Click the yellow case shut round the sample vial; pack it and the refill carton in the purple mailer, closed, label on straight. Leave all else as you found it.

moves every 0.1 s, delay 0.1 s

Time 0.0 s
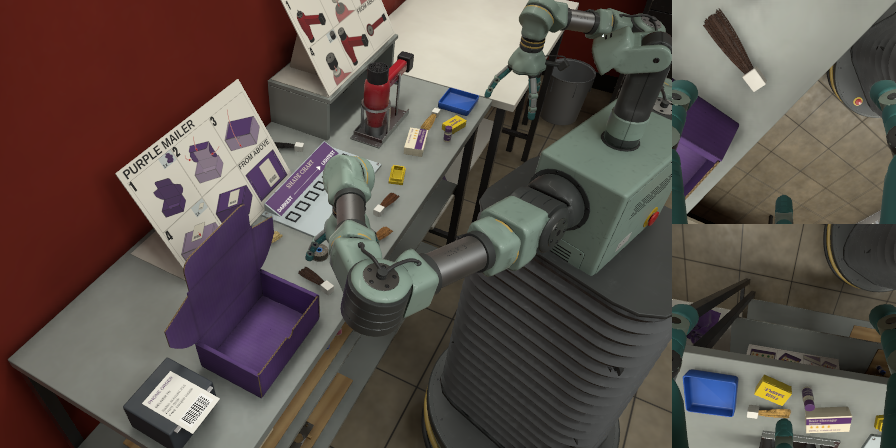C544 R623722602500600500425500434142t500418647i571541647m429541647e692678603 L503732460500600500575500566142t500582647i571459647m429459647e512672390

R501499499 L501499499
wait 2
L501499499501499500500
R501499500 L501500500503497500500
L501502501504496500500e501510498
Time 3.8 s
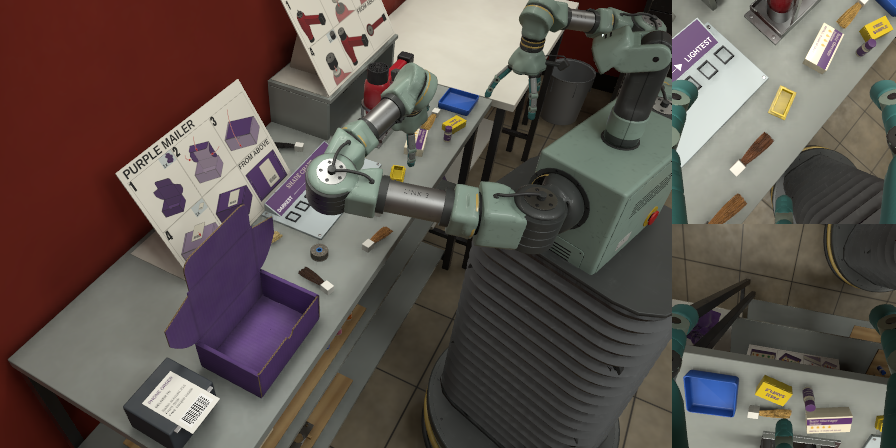C544 R623722602500600500425500434142t500418647i571541647m429541647e692677602 L539706547499583555573463558142t500582647i571459647m429459647e497672462

L510485510501500508500e509470517
L508487508501500507500e508474513
L506489505501500506500e507479510
L505491504e506484508
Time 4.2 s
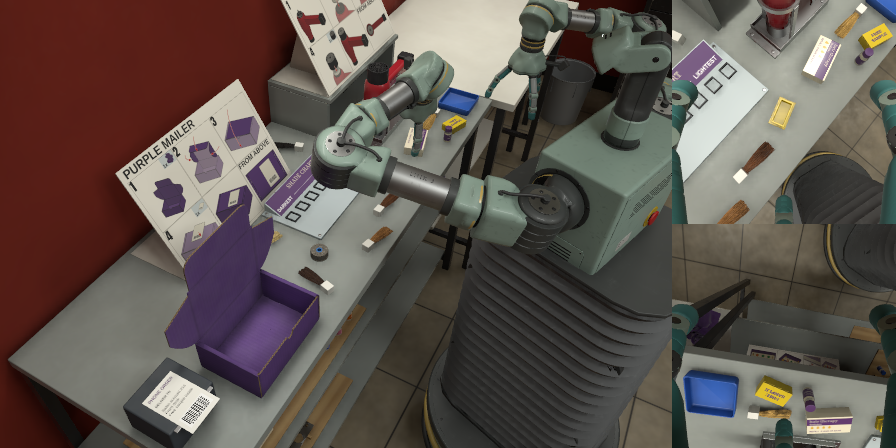C544 R623722602500600500425500434142t500418647i571541647m429541647e692677602 L542702551492583556576469557142t500582647i571459647m429459647e500663466

L503494502500500503500
hold
hold
hold
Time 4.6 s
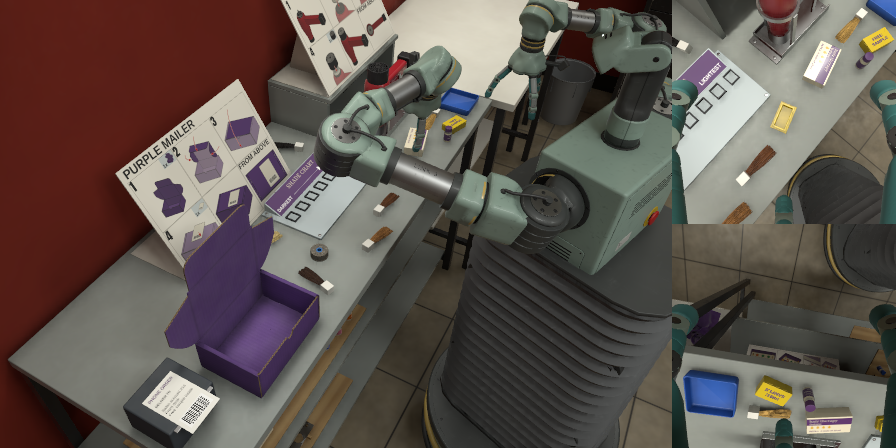C544 R623722602500600500425500434142t500418647i571541647m429541647e692677602 L543701552489582556577472557142t500582647i571459647m429459647e501660468

hold
hold
L500498498
L500497497
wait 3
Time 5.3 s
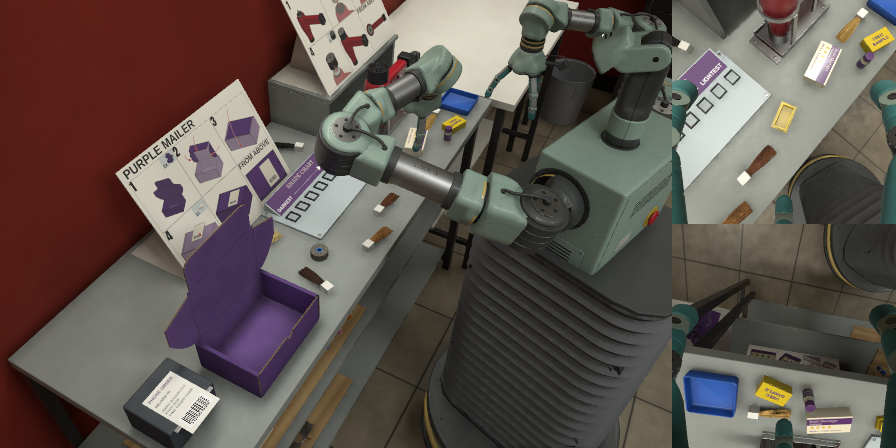C544 R623722602500600500425500434142t500418647i571541647m429541647e692677602 L542700551489582556577472557142t500582647i571459647m429459647e501660467

hold
R501497498500497501500 L505500503t500493500i494503500m506503500
R502495497501494502500 L510503509t500488500i489506500m511506500
R504492495501488503500 L519507520t500489500i490506500m510506500
R506489494502482505500 L526511529t500491500i491506500m509506500
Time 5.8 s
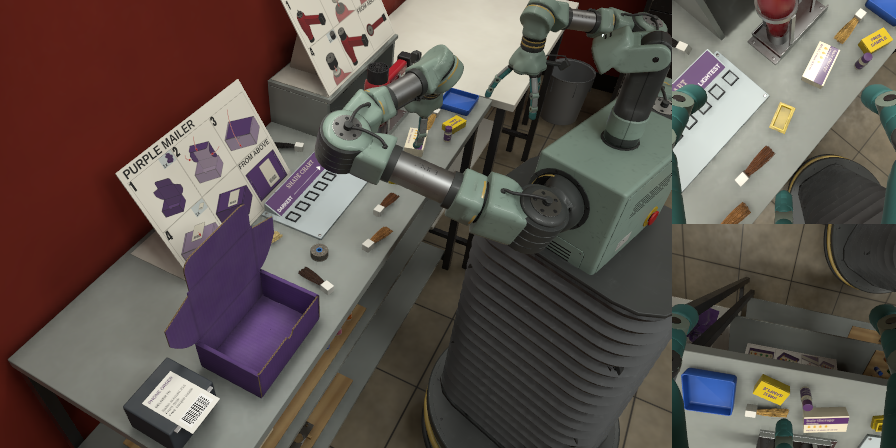C544 R624721601499600500428499430142t500418647i571541647m429541647e693677602 L545701553489582556577472557126t500571647i561464647m439464647e502660471

R507486493502478506500 L533516536t500494500i490506500m510506500
R508485493502475506500 L536520539501500500500t500495500i490506500m510506500
R508484492502474506500 L537524539t500495500i490505500m510505500
R508485491502473506500 L537527539t500493500i490505500m510505500
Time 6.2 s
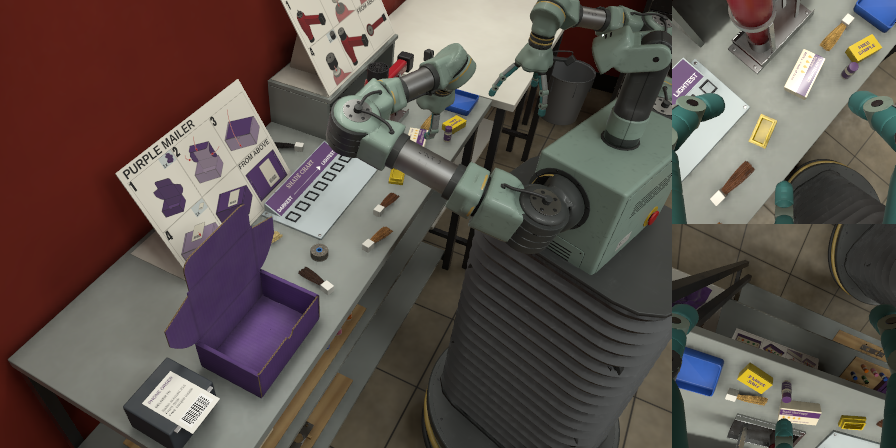C544 R626717600492600501447497415142t500418647i571541647m429541647e698676601 L555707565489582556577472557104t500564647i550471647m450471647e508661486

R507485491502473507500 L536531538t500492500i490506500m510506500
R507485491502473507500 L535533537t500492500i490506500m510506500
R507486491502473507500 L534535536t500492500i490506500m510506500
R508487492502473507500 L533536535t500491500i490506500m510506500
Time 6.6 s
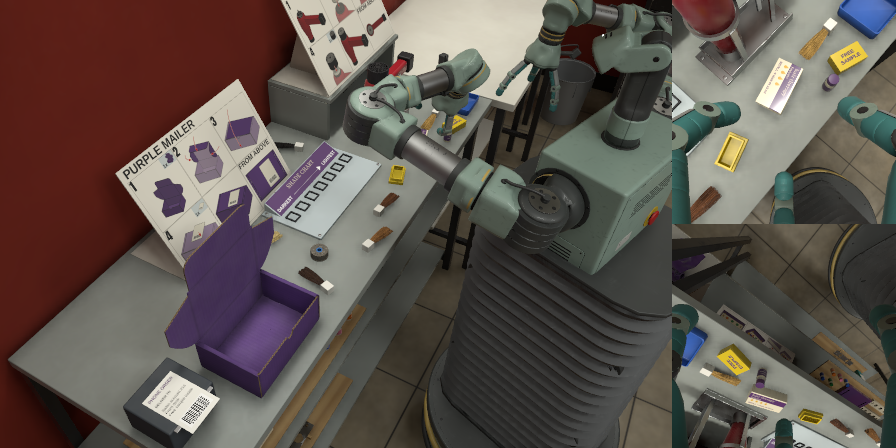C544 R628713597485599500473496404142t500418647i571541647m429541647e703675598 L566717577489582556577471557080t500554647i539478647m461478647e517667500

R508487492503473507500 L532538534t500491500i489506500m511506500
R508487492503473507500 L530540533t500489500i489506500m511506500
R508487491502473507500 L529540531t500488500i495503500m505503500
R508488491502473507500 L527539529t500488500i495503500m505503500
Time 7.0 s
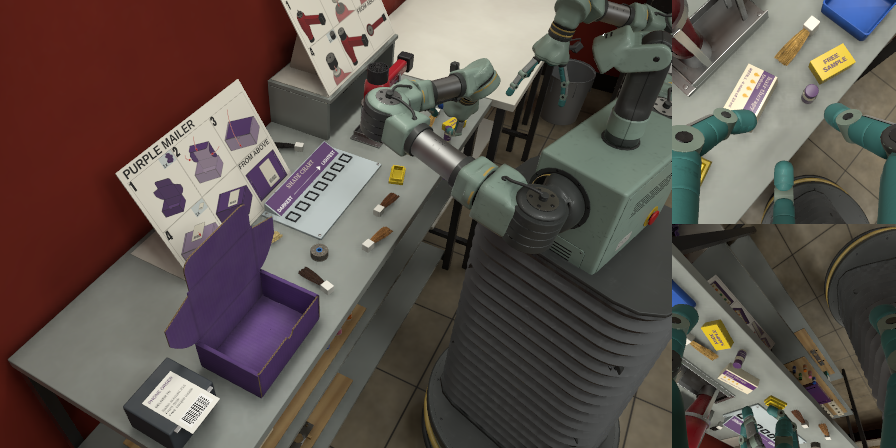C544 R630710595478598498502498400142t500418647i571541647m429541647e709675596 L575729587489582556577471557053t500541647i527484647m473484647e526675511

R507489491502473507500 L522532523t500487500
R507489492502473507500 L517524517t500492498i488507496m512507496
R507489492502473507500 L510514509t500497500i499501500m501501500
R507489492502474507500 Lt500498500
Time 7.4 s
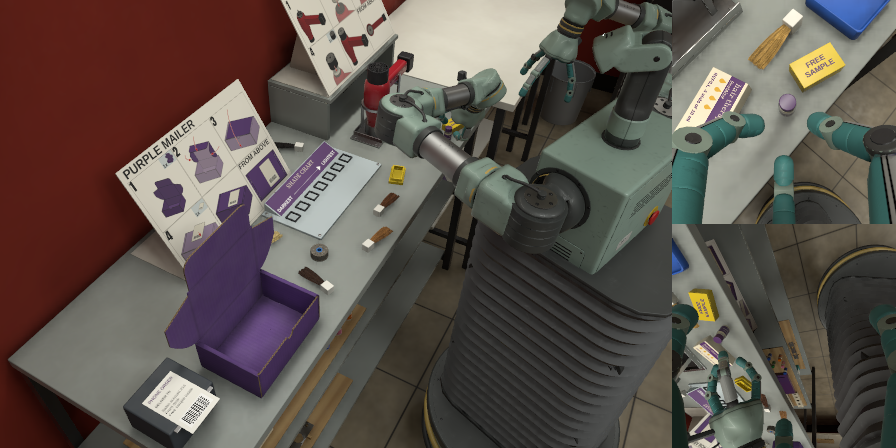C544 R632707593472596493530501405142t500418647i571541647m429541647e713676594 L582738594489582556577471557034t500530646i520488645m480488645e533681517

R508490492502474507500
R507490492502474507500
R507491492503473507500 Li501499500m499499500
R507491492503473507500
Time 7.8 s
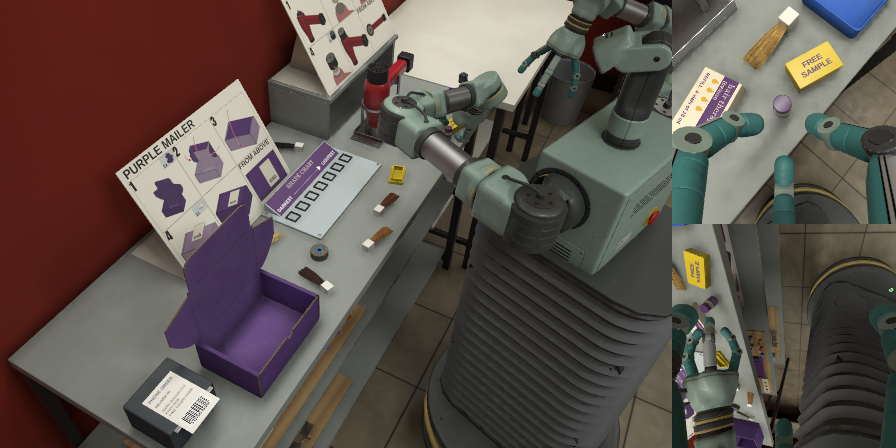C544 R634704591468594487554507416142t500418647i571541647m429541647e716676592 L582739594489582556577471557040t500528647i524486647m476486647e533682518

R507492492503473507500
R507492492502473507500
R507493492502473506500
R507493492502473506500
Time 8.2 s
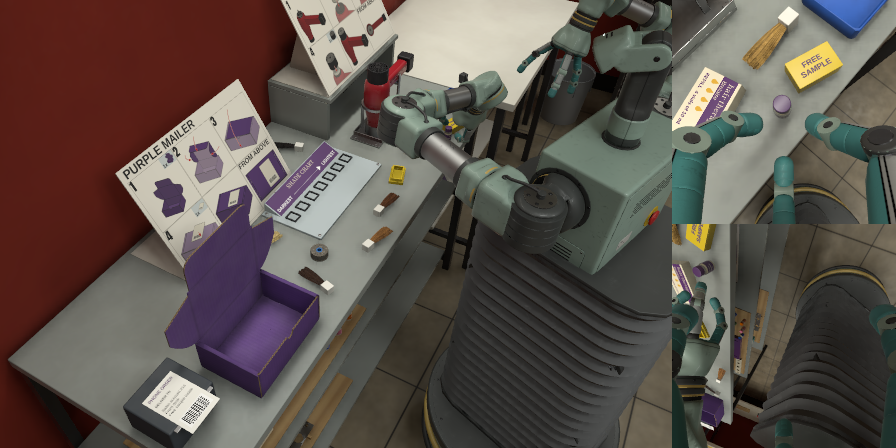C544 R636702589466592480575513435142t500418647i571541647m429541647e719677590 L582739594489582556577471557041t500528647i524486647m476486647e533682518

R507494492502474506500
R507494493502476506500
R505495494502480506500
R504495495501484504500
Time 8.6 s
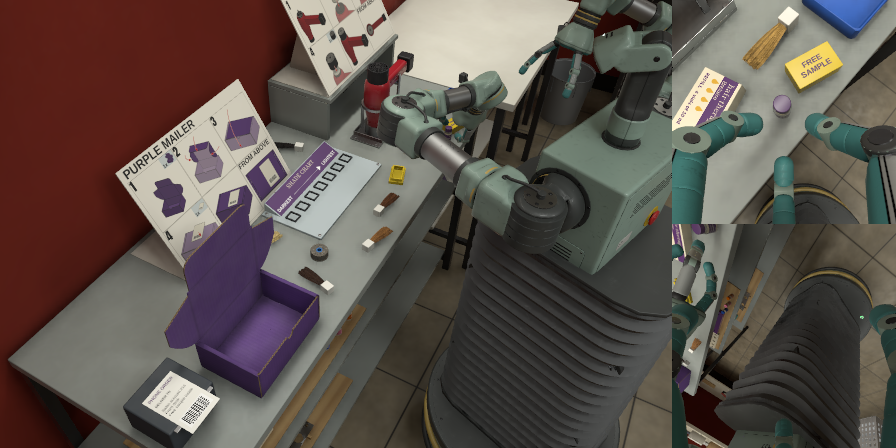C544 R638701587467590473588520457142t500418647i571541647m429541647e720677590 L582739594489582556577471557041t500528647i524486647m476486647e533682518

hold
R501497497500495501500
hold
hold
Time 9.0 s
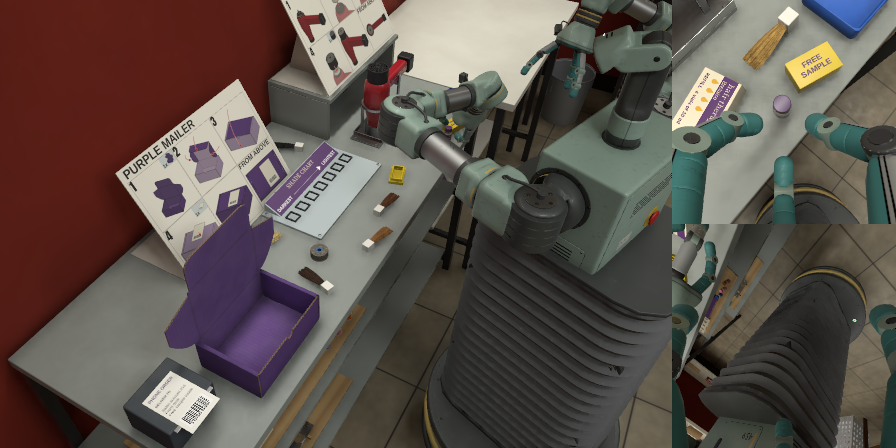C544 R639700586467590471591522465142t500418647i571541647m429541647e720677590 L582739594489582556577471557041t500528647i524486647m476486647e533682518

hold
hold
hold
R500498497
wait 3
R500498498
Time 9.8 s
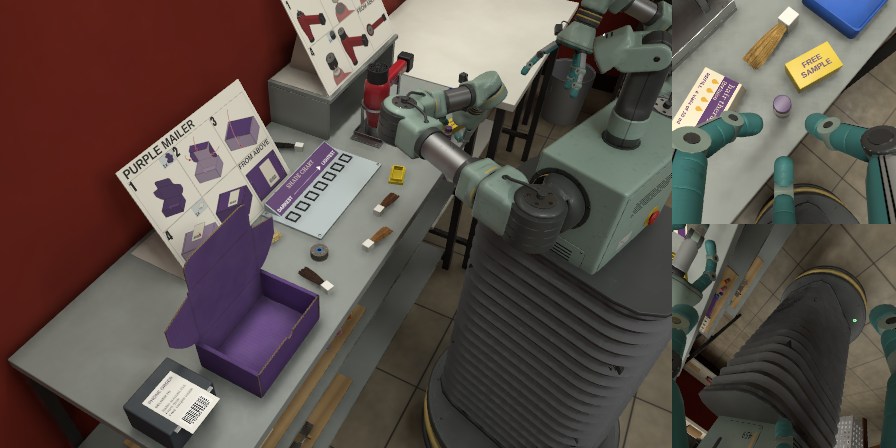C544 R639700586467590471591522465142t500418647i571541647m429541647e720677590 L582739594489582556577471557041t500528647i524486647m476486647e533682518

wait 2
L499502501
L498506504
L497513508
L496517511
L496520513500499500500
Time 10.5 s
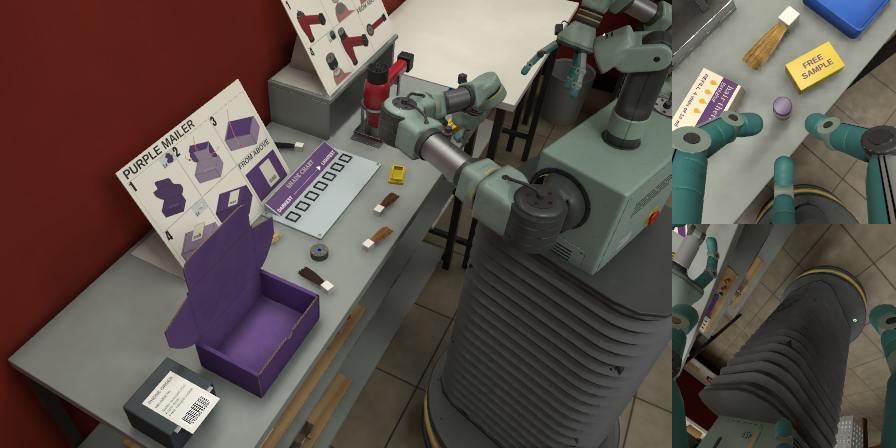C544 R639700586467590471591522465142t500418647i571541647m429541647e720677590 L581741596489582556577471557041t500528647i524486647m476486647e534685518

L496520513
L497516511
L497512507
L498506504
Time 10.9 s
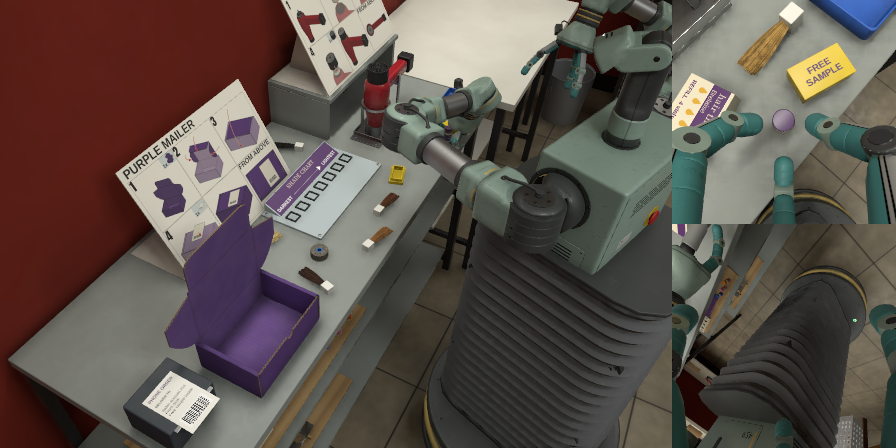C544 R639700586467590471591522465142t500418647i571541647m429541647e720677590 L580747600488582556576471558041t500528647i524486647m476486647e536689519

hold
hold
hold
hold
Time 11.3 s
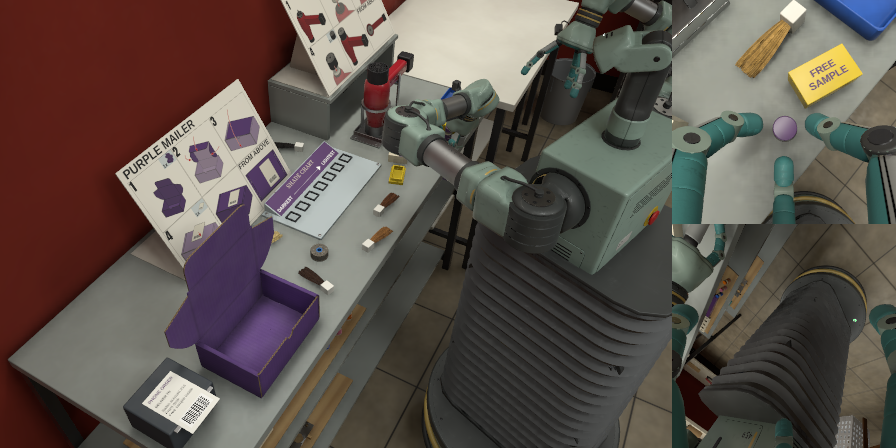C544 R639700586467590471591522465142t500418647i571541647m429541647e720677590 L580748601488582556576471558041t500528647i524486647m476486647e536690519

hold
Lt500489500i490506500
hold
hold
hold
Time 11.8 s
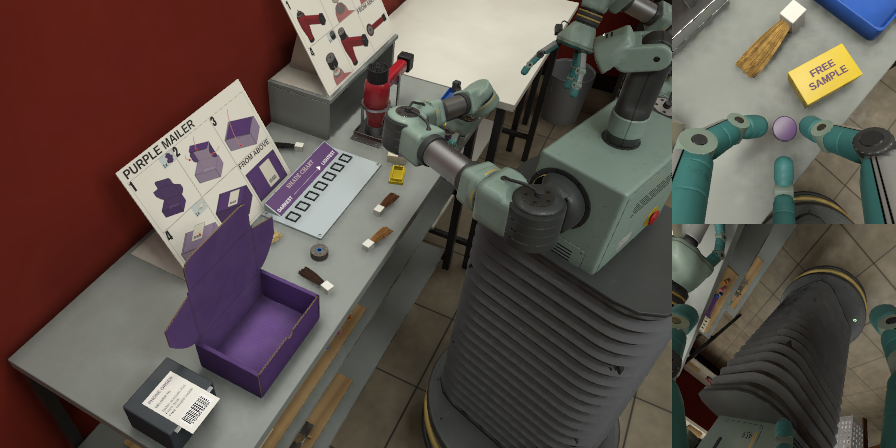C544 R639700586467590471591522465142t500418647i571541647m429541647e720677590 L580748601488582556576471558029t500519647i517490647m476486647e536690519

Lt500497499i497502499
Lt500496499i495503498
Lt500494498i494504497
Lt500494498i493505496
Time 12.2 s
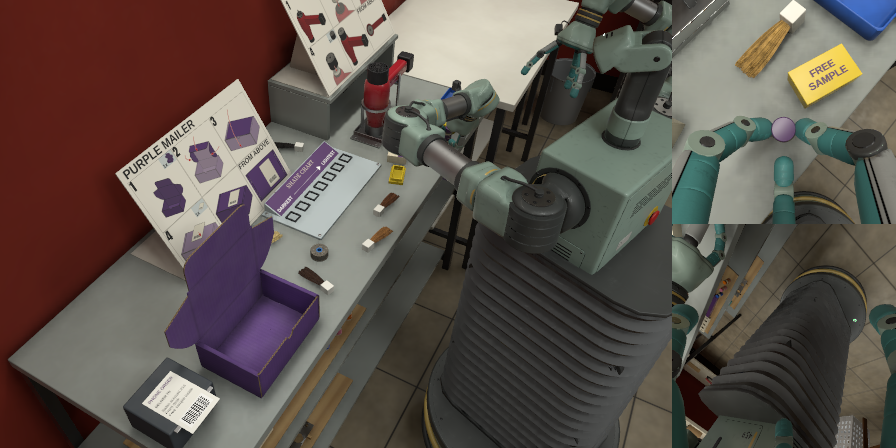C544 R639700586467590471591522465142t500418647i571541647m429541647e720677590 L580748601488582556576471558027t500518647i516490647m476486647e536690519

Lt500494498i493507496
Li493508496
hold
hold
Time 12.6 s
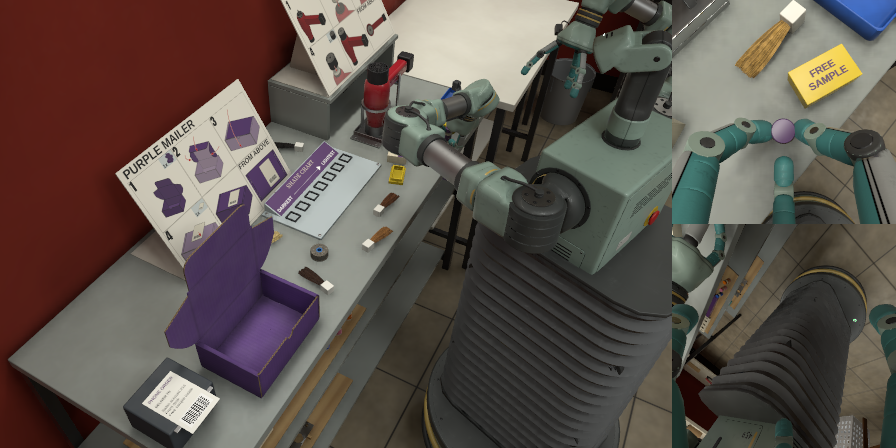C544 R639700586467590471591522465142t500418647i571541647m429541647e720677590 L580748601488582556576471558026t500517647i514490646m476486647e536690519

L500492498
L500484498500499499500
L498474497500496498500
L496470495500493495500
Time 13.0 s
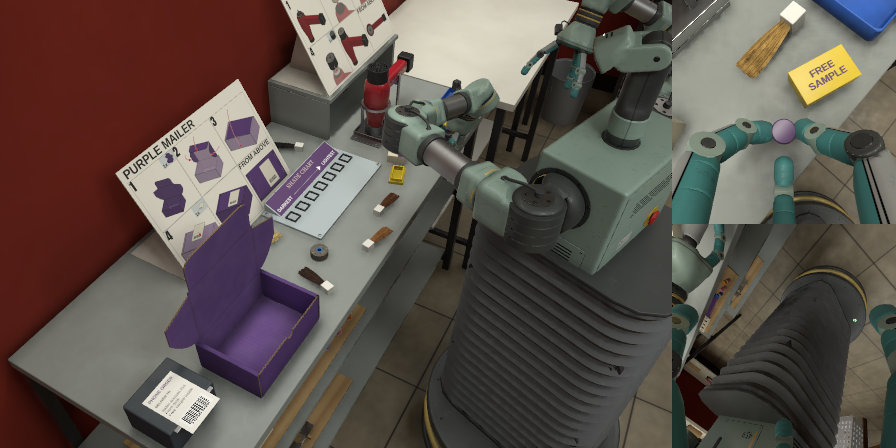C544 R639700586467590471591522465142t500418647i571541647m429541647e720677590 L580746601489582556576471558026t500518647i514490646m476486647e536688519

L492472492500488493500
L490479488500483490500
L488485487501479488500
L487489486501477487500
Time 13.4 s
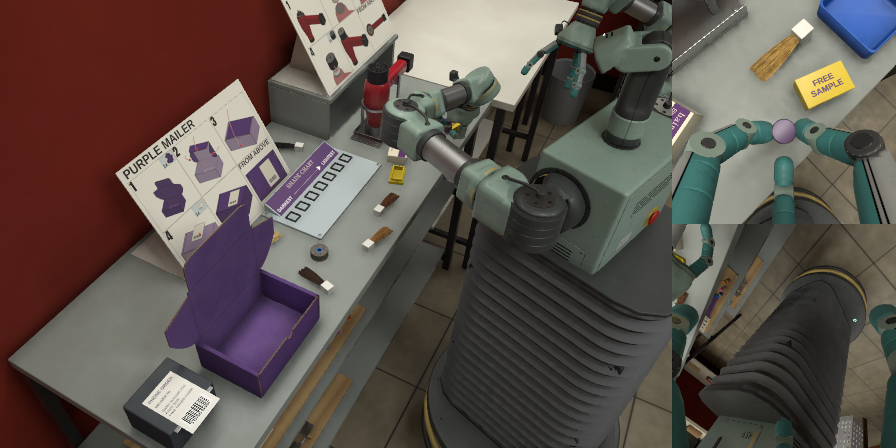C544 R639700586467590471591522465142t500418647i571541647m429541647e720677590 L578739599488583554566466567026t500518647i514490646m476486647e533684518

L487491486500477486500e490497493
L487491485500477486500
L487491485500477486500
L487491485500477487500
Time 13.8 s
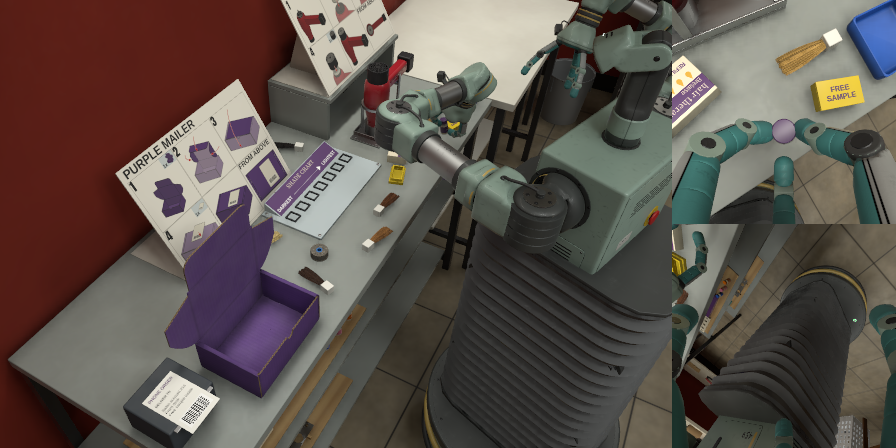C544 R639700586467590471591522465142t500418647i571541647m429541647e720677589 L574736595487585551543458580026t500518647i514490646m476486647e530683515

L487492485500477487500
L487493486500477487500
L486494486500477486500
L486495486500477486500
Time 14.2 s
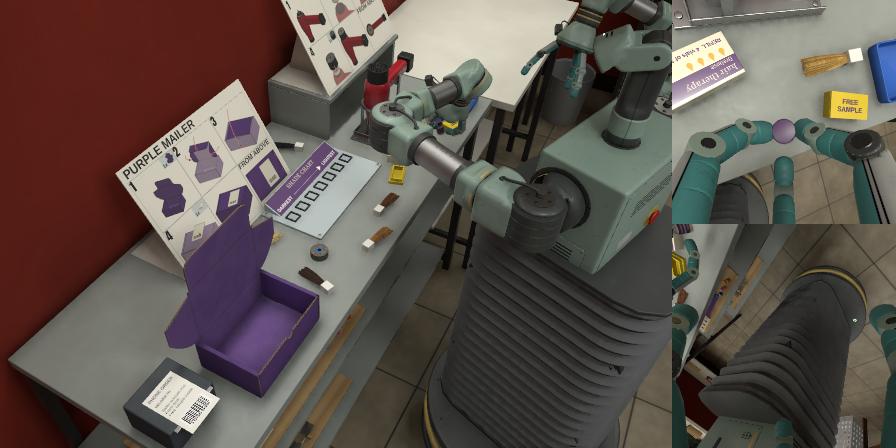C544 R639700586467590471591522465142t500418647i571541647m429541647e720677589 L570734591487587548516454587026t500518647i514490646m476486647e526684512

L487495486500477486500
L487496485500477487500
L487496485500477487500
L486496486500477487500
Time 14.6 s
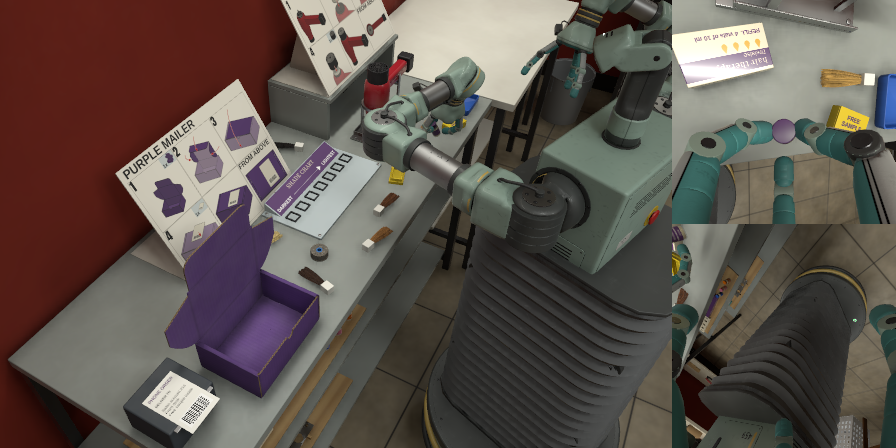C544 R639700586467590471591522465142t500418647i571541647m429541647e720677589 L566734587489589545488454588026t500518647i514490646m476486647e523687509

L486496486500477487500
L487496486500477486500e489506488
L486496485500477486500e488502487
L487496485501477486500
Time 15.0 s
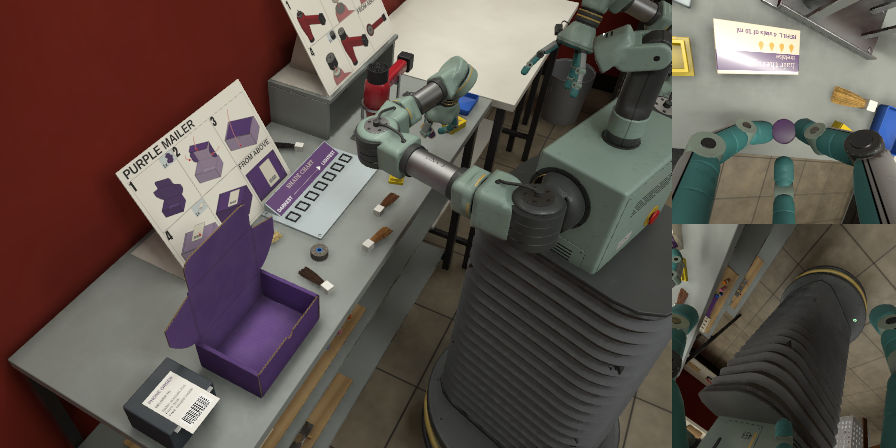C544 R639700586467590471591522465142t500418647i571541647m429541647e720677589 L561733583491590542461458582026t500518647i514490646m476486647e520689506

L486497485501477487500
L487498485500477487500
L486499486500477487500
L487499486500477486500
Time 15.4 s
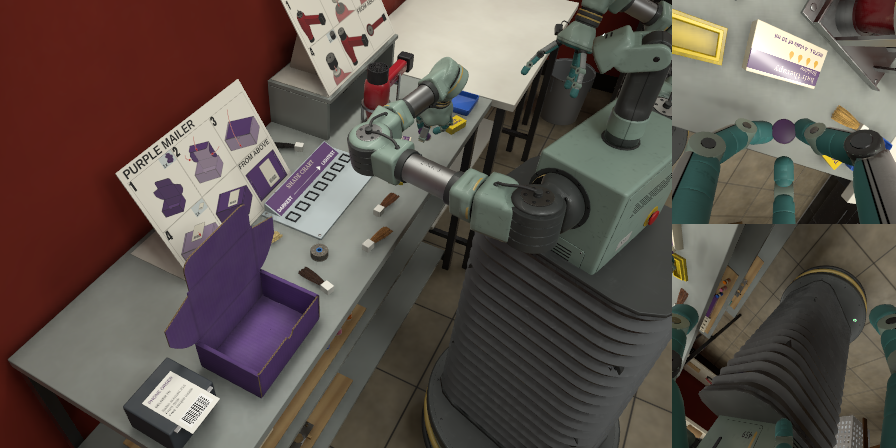C544 R639700586467590471591522465142t500418647i571541647m429541647e720677589 L557732579493591541437465569026t500518647i514490646m476486647e516691501

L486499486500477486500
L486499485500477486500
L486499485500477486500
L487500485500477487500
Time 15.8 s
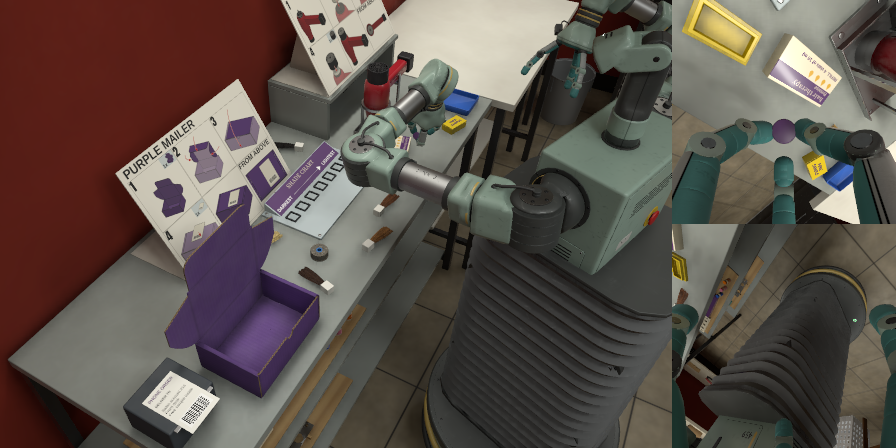C544 R639700586467590471591522465142t500418647i571541647m429541647e720677589 L553732575497592539418476552026t500518647i514490646m476486647e513695497

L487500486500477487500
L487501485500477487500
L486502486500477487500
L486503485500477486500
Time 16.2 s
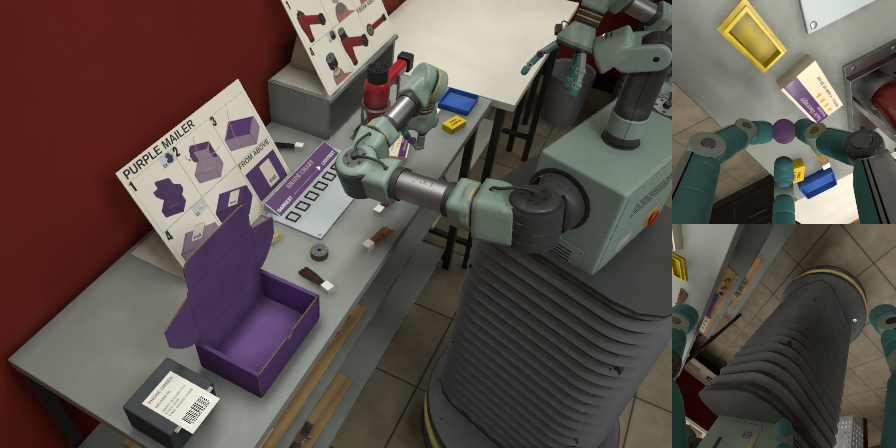C544 R639700586467590471591522465142t500418647i571541647m429541647e720677589 L549733571501592539405488530026t500518647i514490646m476486647e510699492

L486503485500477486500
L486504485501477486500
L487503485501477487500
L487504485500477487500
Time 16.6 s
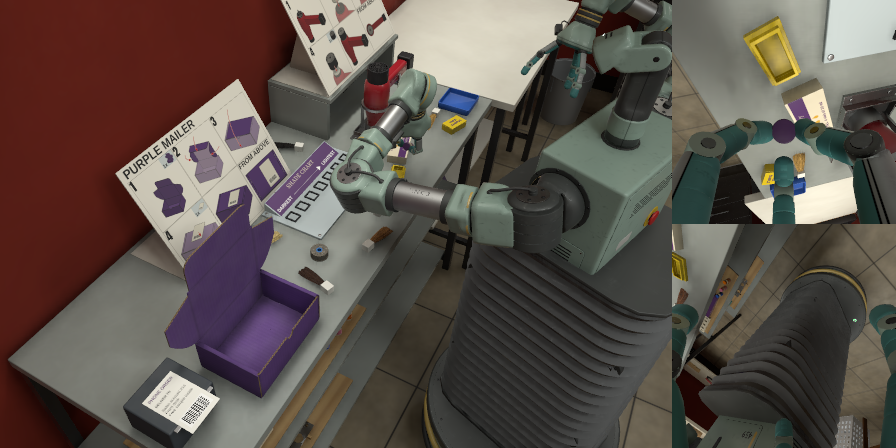C544 R639700586467590471591522465142t500418647i571541647m429541647e720677589 L545734567505592539400503506026t500518647i514490646m476486647e508705486

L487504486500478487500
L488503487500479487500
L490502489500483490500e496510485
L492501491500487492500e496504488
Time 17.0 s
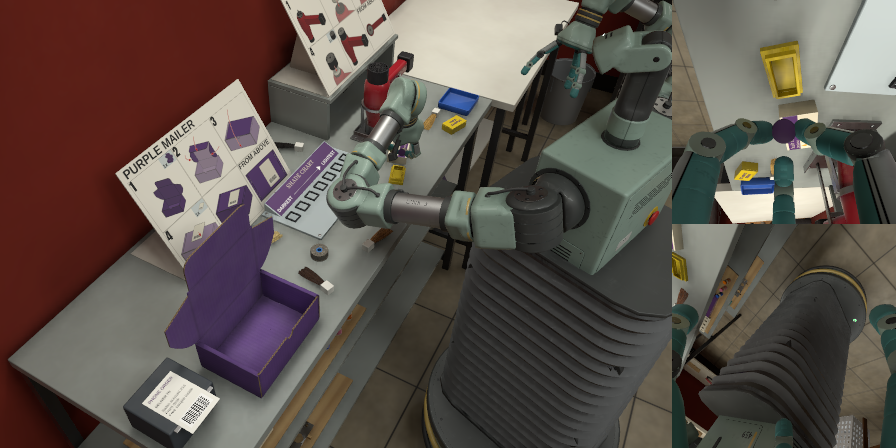C544 R639700586467590471591522465142t500418647i571541647m429541647e720677589 L541736563508591541403516483026t500518647i514490646m476486647e507710481

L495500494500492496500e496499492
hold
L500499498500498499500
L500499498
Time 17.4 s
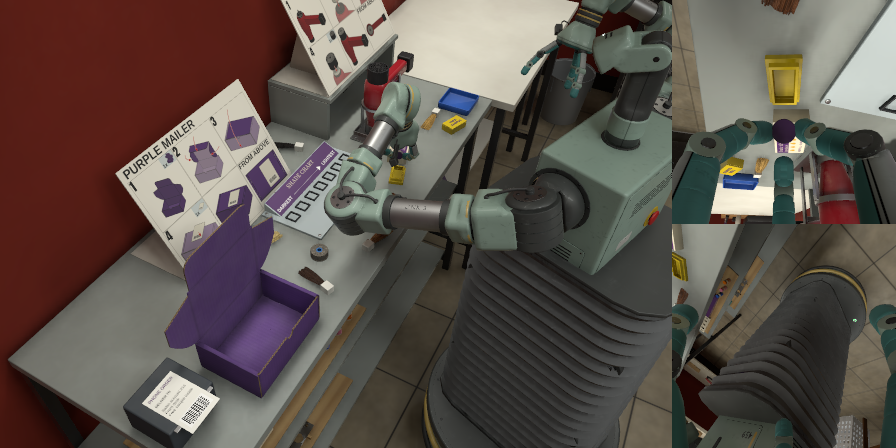C544 R639700586467590471591522465142t500418647i571541647m429541647e720677589 L540736562509591541406521474026t500518647i514490646m476486647e506710479

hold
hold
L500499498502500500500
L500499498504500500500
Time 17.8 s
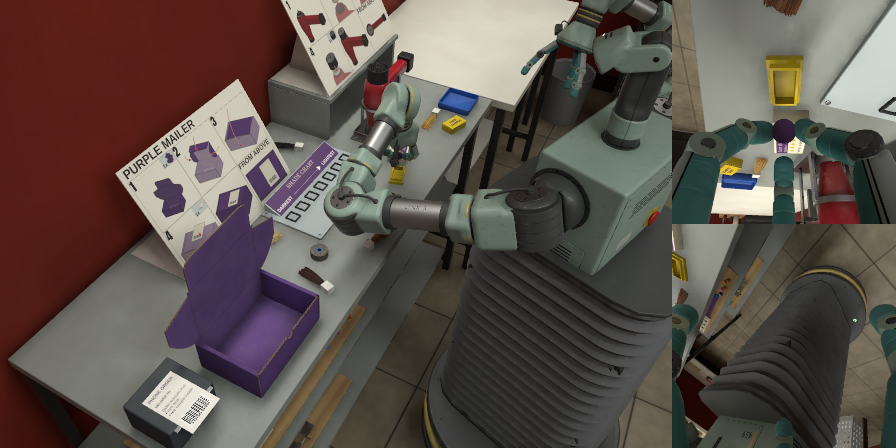C544 R639700586467590471591522465142t500418647i571541647m429541647e720677589 L540736562509591541406522474026t500518647i514490646m476486647e506710479

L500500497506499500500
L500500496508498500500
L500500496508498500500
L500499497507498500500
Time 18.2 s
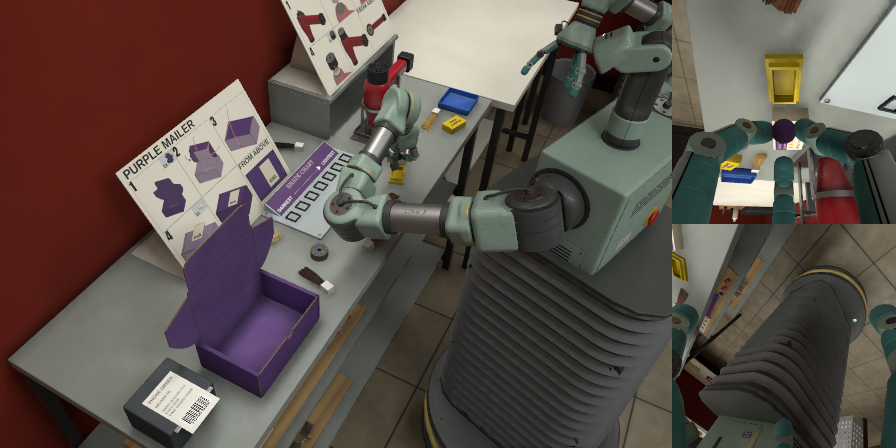C544 R639700586467590471591522465142t500418647i571541647m429541647e720677589 L540736561509587548406523474026t500518647i514490646m476486647e506713475

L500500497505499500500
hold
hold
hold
